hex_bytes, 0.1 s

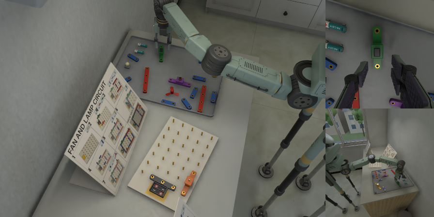R 34 1139 1185, 1 100 -1, 100 -1 -1, 42. Base. Camera 1227, 2 82 58, 100 -3 0

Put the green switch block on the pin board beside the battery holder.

83A7F48447FD8097FDA58800800800
